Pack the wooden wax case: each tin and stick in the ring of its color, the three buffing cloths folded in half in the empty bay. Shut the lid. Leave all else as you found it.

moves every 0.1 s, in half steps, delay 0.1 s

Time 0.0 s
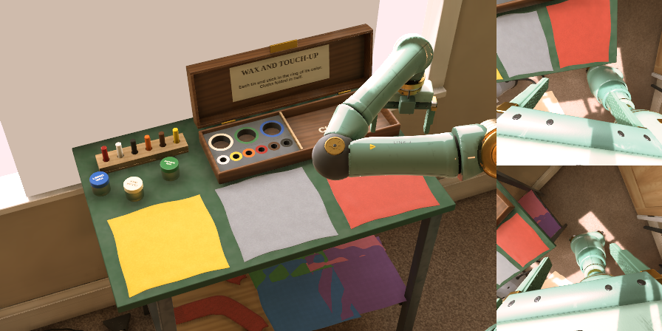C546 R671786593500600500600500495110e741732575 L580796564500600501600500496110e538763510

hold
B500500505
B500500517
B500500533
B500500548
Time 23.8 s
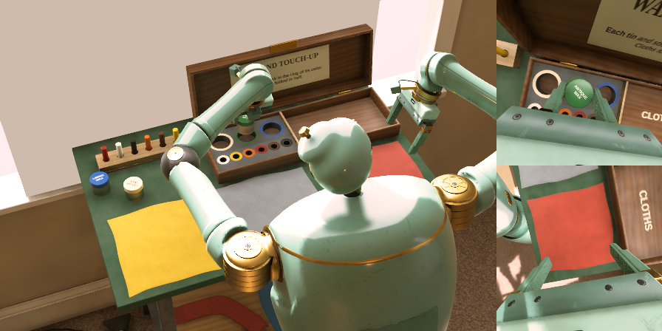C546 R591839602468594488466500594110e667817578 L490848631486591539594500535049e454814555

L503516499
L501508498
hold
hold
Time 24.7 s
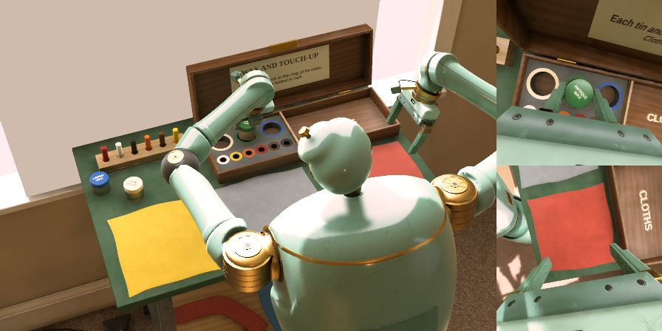C546 R591839602468594488466500594110e667817578 L490853631486591539594500535049e453818555

L501516498
L501516498
L501516498
L501512498
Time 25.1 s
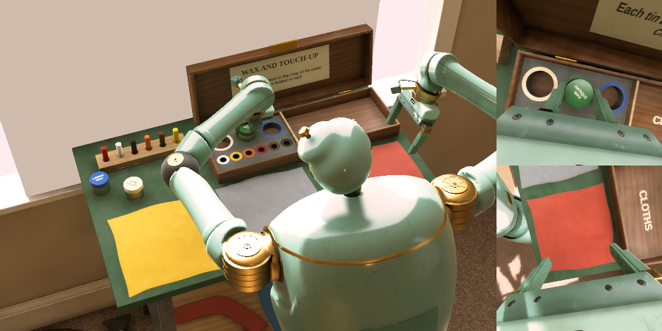C546 R591839602468594488466500594110e667817578 L490857631486591539594500535049e453820554

L500506500
hold
hold
hold
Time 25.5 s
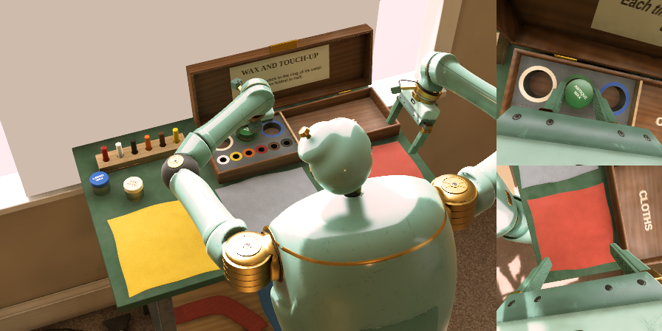C546 R591839602468594488466500594110e667817578 L490858631486591539594499535049e453821554

L501502498500500500515
L501502498500500500508
hold
hold
hold
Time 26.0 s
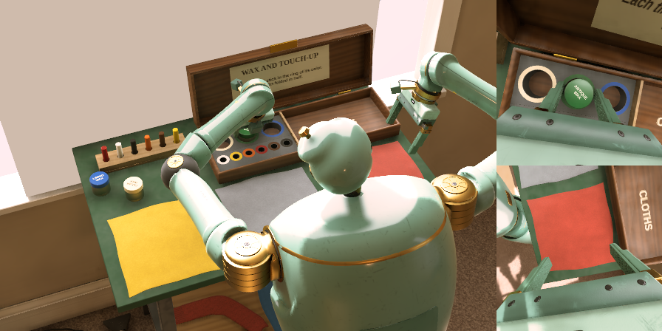C546 R591839602468594488466500594110e667817578 L490859631486591539594499535057e453821554

hold
L498486499
L498472499
L500460500
L499452497500500500504
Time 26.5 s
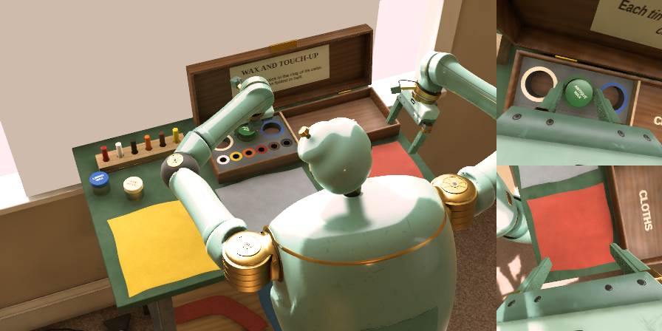C546 R591839602468594488466500594110e667817578 L490856631486591539594499535057e453820554

L483454486
L464464476
L442482460
L424494448
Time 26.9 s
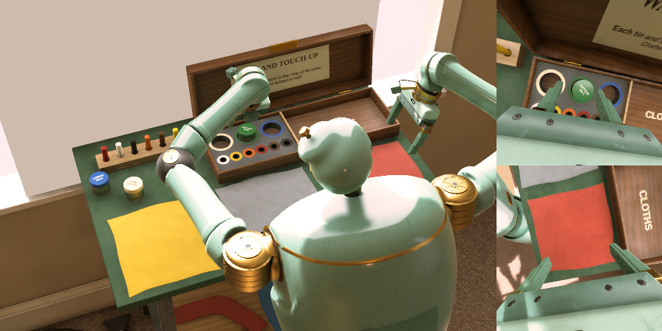C546 R591839602468594488466500594110e667817578 L486847629486591540594499535061e450814552

L417498444
L417500444498500499505
L418500442
L416500441
